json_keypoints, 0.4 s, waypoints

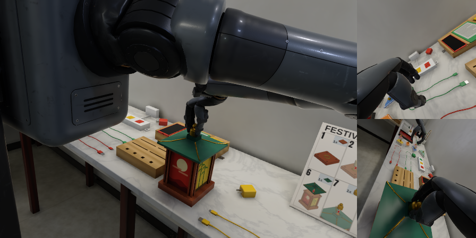R 450 -112 222, -1 -1 -100, 52 85 -1, 18, tips 15 28 123, 25 62 125, 6 63 124, -13 41 57. L 538 381 208, -1 0 -100, -100 0 1, 42, tips 16 -17 124, 26 -76 124, 6 -76 124, -13 -40 67. Base. Camera -208 -432 537, 81 47 -36, 53 -84 10
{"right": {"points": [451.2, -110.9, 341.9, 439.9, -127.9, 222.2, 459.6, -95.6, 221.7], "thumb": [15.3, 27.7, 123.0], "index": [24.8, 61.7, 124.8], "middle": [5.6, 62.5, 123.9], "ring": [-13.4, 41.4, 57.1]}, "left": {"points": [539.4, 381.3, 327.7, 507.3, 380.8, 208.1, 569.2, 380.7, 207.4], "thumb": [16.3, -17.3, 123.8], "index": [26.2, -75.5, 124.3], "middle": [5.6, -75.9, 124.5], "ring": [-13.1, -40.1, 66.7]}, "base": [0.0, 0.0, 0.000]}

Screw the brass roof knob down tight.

{"right": {"points": [450.9, -112.0, 341.8, 439.8, -118.0, 221.9, 459.9, -107.2, 221.7], "thumb": [21.6, 65.3, 106.1], "index": [22.8, 39.8, 115.8], "middle": [5.6, 45.5, 115.9], "ring": [-13.2, 41.2, 57.2]}, "left": {"points": [539.4, 380.6, 328.2, 507.2, 380.2, 208.4, 569.4, 380.1, 207.9], "thumb": [16.4, -17.4, 123.8], "index": [26.1, -75.6, 124.2], "middle": [5.6, -76.5, 124.4], "ring": [-13.1, -40.1, 66.8]}}
